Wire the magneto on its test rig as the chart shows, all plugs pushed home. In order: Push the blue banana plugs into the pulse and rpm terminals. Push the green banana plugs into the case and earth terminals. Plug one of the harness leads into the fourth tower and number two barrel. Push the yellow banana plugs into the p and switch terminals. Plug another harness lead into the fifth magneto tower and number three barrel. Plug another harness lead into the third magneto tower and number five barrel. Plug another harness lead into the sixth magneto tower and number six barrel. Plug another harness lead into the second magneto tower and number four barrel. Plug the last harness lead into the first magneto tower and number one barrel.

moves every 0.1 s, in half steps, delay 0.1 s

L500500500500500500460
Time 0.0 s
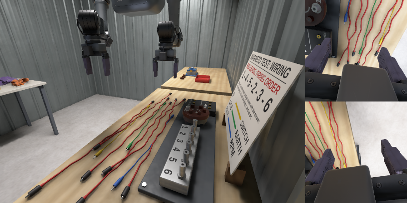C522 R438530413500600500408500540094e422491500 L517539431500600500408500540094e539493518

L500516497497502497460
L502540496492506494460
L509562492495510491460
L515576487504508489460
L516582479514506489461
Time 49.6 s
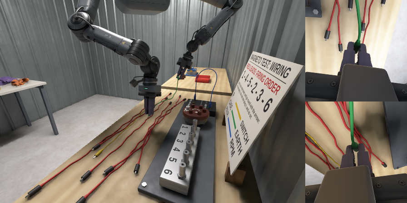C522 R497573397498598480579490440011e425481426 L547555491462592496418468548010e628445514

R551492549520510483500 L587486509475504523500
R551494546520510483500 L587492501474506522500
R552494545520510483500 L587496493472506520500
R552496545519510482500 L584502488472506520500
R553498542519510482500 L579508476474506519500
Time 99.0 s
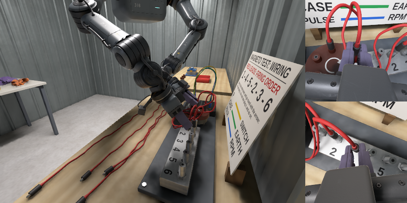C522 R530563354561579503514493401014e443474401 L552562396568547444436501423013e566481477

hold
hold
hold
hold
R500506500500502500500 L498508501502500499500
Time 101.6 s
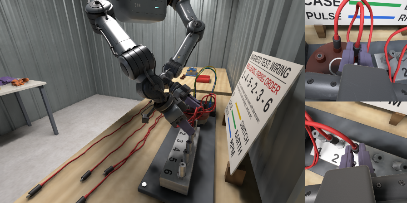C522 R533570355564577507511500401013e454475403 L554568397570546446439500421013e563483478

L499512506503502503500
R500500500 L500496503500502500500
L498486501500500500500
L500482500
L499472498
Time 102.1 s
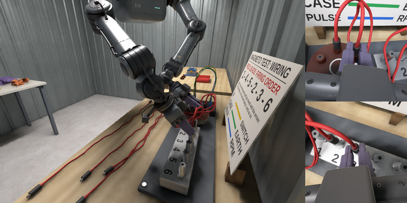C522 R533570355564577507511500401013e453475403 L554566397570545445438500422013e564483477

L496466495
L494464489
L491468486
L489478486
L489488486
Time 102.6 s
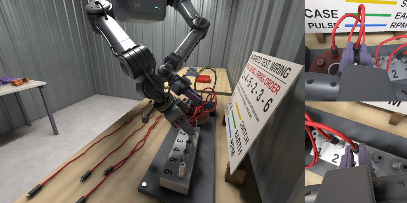C522 R533570355564577506511499401013e454475403 L553557396570546445438500421013e568480476

L492494491
hold
hold
L511504507500492500500
L519508513500482500500
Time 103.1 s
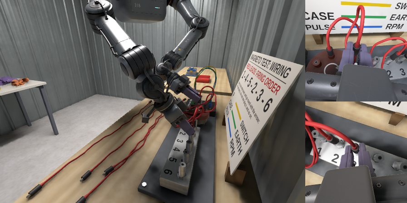C522 R533570355564577506511499401013e454475403 L551555394570546445438500421013e567480476

L518514519499480498500
L513516523499480498500
L510522525500480500500
L509526521500484500500
L506528513500490500500
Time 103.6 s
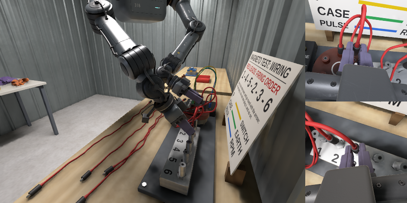C522 R533570355563577506511499401013e454475403 L555559399579545459453500411013e562484478

L503524503
L498516494
L494508489
L493502488
L494500487
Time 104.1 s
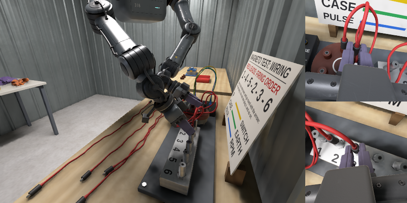C522 R533570355563577506511499401013e454475403 L556565399581545462458500409013e556486478

hold
hold
hold
L499484498500506500500
L496466495500512500500
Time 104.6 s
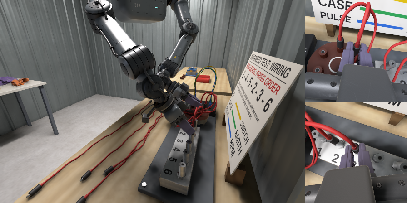C522 R533570355563577506511499401013e454475403 L555565398581545462457500410013e554486477

L497450490500514500500
L491438486500516500500
L488432482500516500500
L485432479500516497500
L482442476499514498500
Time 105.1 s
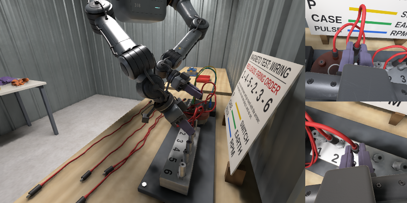C522 R533570355563577506511499401013e454475403 L552550395574546451445500416013e568480476

L482456476500512500500
L483476480
L487490485500502500500
L492498491
hold
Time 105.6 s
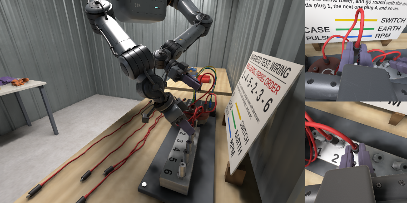C522 R533570355563577506511499401013e454475403 L548540389570546445438501421013e570476474

hold
L500500500
hold
L499498498500502500500
L493492485500510500500
L486486470499516498500
L481486458500520500500
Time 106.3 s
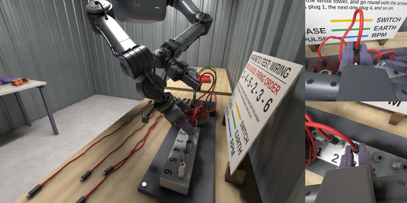C522 R533570355563577506511499401013e454475403 L547539387567545442434500425013e570475473

L479490452500520500500
L483500457500520500500e491476479
L486506467500520500500
L494514484500516500500
L498518494500510500500
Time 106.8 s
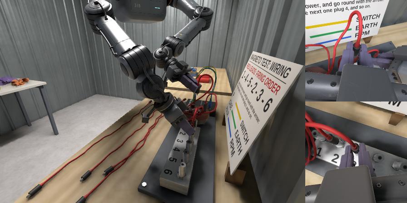C522 R533570355563577506511499401013e453475403 L542538376555545430421501438013e568469469

L500512500
L500504500
hold
hold
L501526507
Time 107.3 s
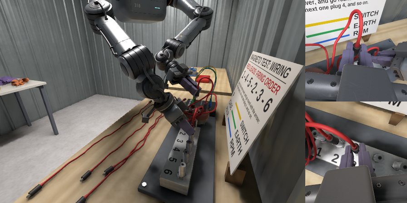C522 R533570355563577506511499401013e453475403 L542541376553545429420501440013e568469468

L504554515
L508564525
L513558528
L518550534
L523538541
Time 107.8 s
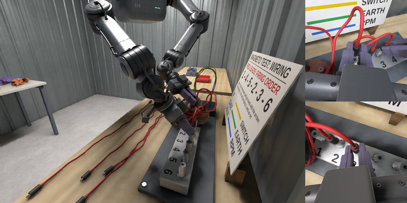C522 R533570355563577506511499401013e453475403 L544555381553545428420501440013e565473470

L528524547501500502500
L529514548
L530512546
L527514540
L521516529
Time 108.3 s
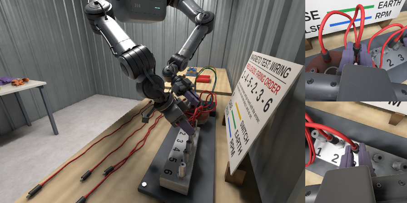C522 R533570355563577506511499401013e453475403 L552560394553546429420500441013e574473474

L512516518
L505510509
hold
hold
L503506500
L504512502
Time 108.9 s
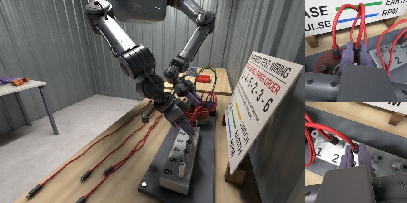C522 R533570355563577506511499401013e453475403 L554563398553546429420500440013e576474475

L501512502
L499508498e489498493
L494504492e486500493
L490500488
L489502493
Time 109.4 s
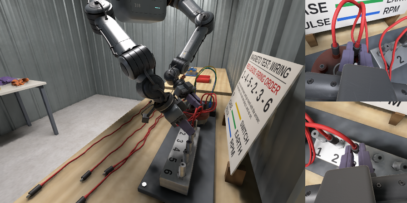C522 R533570355563577506511499401013e453475403 L554565397553546429420500440013e574474475

L492500494
hold
hold
L504498505
L509498508
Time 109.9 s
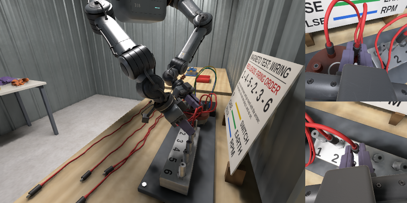C522 R533570355563577506511499401013e453475403 L553566396553546429420500440013e572475474

L512500508
L509500508
hold
hold
hold
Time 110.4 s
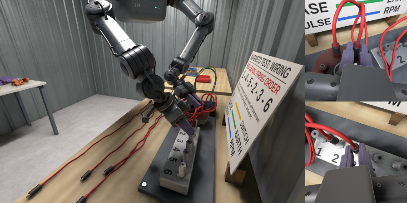C522 R533570355563577506511499401013e453475403 L555565398553546429420500440013e575474475

L496500493511500501500
L494500487524498501500
L493500485531498503500
L493502488532500505500
L494502487531502503500
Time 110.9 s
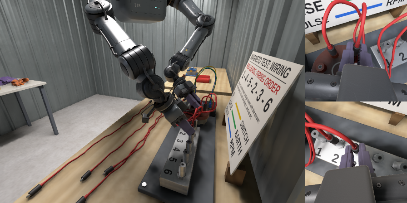C522 R533570355564577506511499401013e453475403 L553566395553559439420510441013e575477477

L497502490528500503500
L502502499518500503500
L507500505506500501500
L510498510
L509498508497500500500
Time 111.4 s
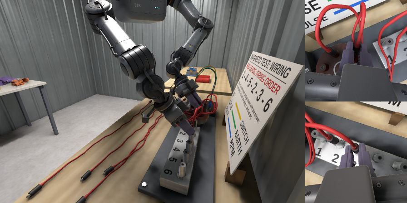C522 R533570355563577506511499401013e453475403 L553566394551569449420518444013e574480480

L506500508486500499500
L499498506473500496500
L501498507469500497500
L499498506469500497500
L501500507469500497500
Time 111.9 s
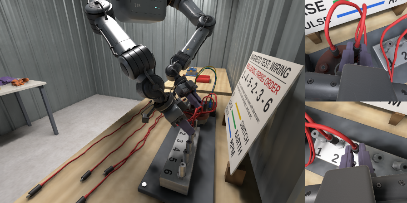C522 R533570355563577506511499401013e453475403 L554565396553559439420510441013e577477479

L498500507472500497500
L501500504482500497500
hold
hold
hold
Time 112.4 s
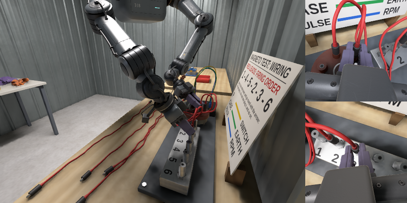C522 R533570355563577506511499401013e453475403 L555565397554544428420500440013e574475475

L500502500501500502500
L498506501
L498510501501500502500
L500512503
L498514504504500502500e496502498
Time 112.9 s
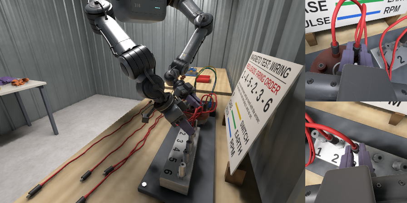C522 R533570355563577506511499401013e453475403 L554567397553545429420500440013e574476476

L498516504
L498518507
L498520507505502503500
L498518507
L498516507
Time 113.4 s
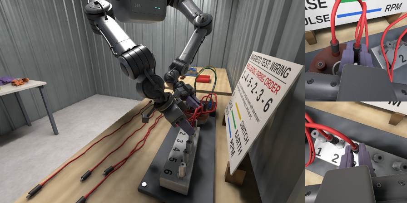C522 R533570355563577507511500401013e453475403 L554568397553546429420500440013e573476475

hold
hold
L498508504501500502500
R500500500500500500510 L500502500500500500510
R500500500500500500509 L499500498501500502509
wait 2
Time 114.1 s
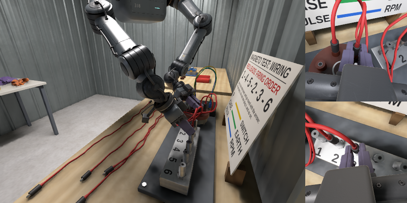C522 R533570355563577507511500401013e454475403 L554568397553545429420499440013e572476475

R497500500 L500500503
R493492501 L496494508
R487480500 L490484513
R480468498 L482476522
R472460494498498501503 L474472532502500499500
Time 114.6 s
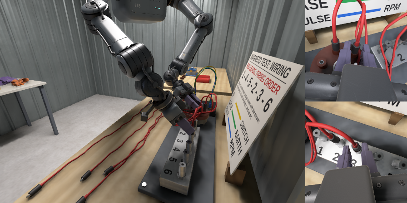C522 R532568355563577507511500401022e449475402 L554567398553546429420499440022e574475475

R457470486495492509500 L462478536512506495503
R445484478488486520500 L448486540525510492500
R433488472485482523500 L437490552529514491500
R421490469484482521500e469464479 L428492564529516494500
R411492467484482521500 L426492571530516496500
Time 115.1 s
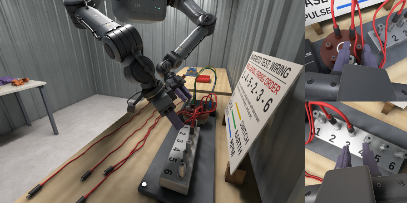C522 R518560350553585506521493402025e438470398 L541561410550554433416512447025e578476478

R409494468483482524500 L428492572530518496500
R409496471483482524500 L430496573529518497500
R407498472484482521500 L433498573529518497500
R406500474485482523500 L436498570530518499500
R410502476483482524500 L439500568530518501500
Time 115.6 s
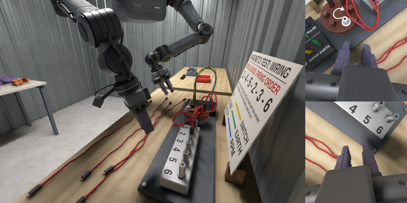C522 R493559342533594499540485409025e427462395 L521559431541571443409527468025e578487489

R414504477482482522500 L445504566530518501500
R411508480484482521500 L448506563530518501500
R412510481484482521500 L451510561528518503500
R414512483484480521500 L455510558528518503500
R416516486484480521500 L460512556531518503500e448540572
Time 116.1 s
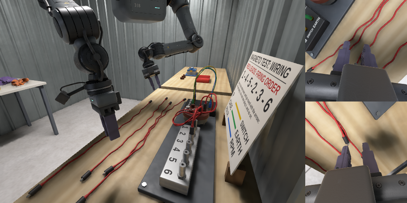C522 R470560336516598489557482420025e417457395 L507560447532585457406532491025e570501507

R416518486482482522500 L462516552531518506500e442536571
R417520488482482522500 L465520549531518506500e442528565
R419522489484482521500 L471522547529516504500e442522558
R420524491484482521500 L476526543529514504500e441518554
R421528492484480521500 L482528538531514506500e438512548
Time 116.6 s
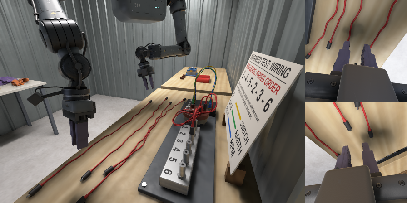C522 R444565332497596472575484436025e407456398 L496565463522596482405525519025e554510526

R426532491484480521500 L485532533534514506500e438506541
R428536492484482521500 L489536530534512506500e439502527
R435540494484482521500 L493542524531512506500e442500514
R444542494484480521500 L497544518531512506500e446498498
R459540495485482520500 L502544512531510506500
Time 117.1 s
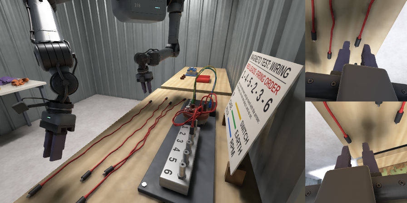C522 R426573330485590458587492452025e402458401 L492573472516598507407513535025e537512535

R475534495487486516500 L504540505528508506500
R490520498492492509500 L504524502515504503500
R497506500
L500500500500500500500
hold
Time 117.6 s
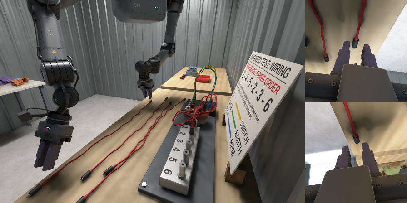C522 R418582329479582447593500464025e404463403 L493583474513595528410500543025e529511531

R500502497498500501500 L500500500502500499500
R493508482493500504500 L505508512507500496500
R486518467485500504500 L511516522512500493500
R486524465484500506500 L513522525514500491500
R489530470487500506500 L512528521513500494500
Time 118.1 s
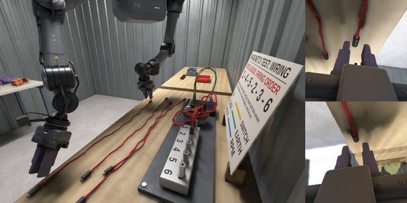C522 R415585324477577441593500463025e407467403 L494585477517593534410500543025e528511531

R491532476488500505500 L510532515512500495500
R493532485491500502500 L505530512507500496500
R496526493496500501500 L499526506
R499520498 L501520502
L502510499
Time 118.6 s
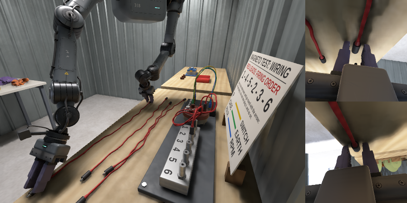C522 R414593319475572435593500463025e420479407 L496593481520589541410500543025e529510526

hold
R499500498 L499498498
hold
hold
hold
hold
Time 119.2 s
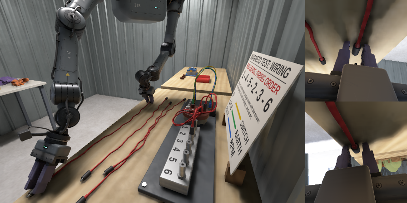C522 R414593319475572435593500463025e421480407 L496594481520589541410500543025e529510525

R500502500500500500475 L500502500500500500475
hold
L500502500
hold
hold
hold
